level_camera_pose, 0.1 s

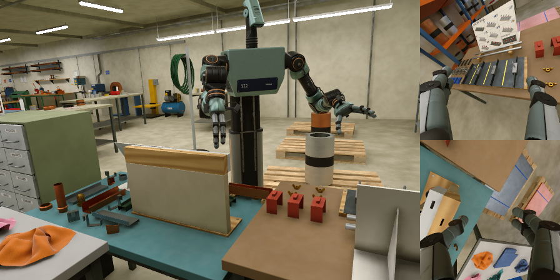R 12 227 922, -4 92 -39, 10 -39 -92, 77, tips 0 -48 146, 12 47 146, -12 47 147. L 612 248 1199, 4 39 -92, -84 52 18, 126, tips 0 75 145, 12 -74 147, -12 -74 147. Base. Camera 614, -1 23 97, 100 6 0
R503557480496592461510461408077t500500500i500500500m500500500 L653562550504539408416552518126t500500500i500500500m500500500 B500500500

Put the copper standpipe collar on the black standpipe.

R488562480478590463509464407078
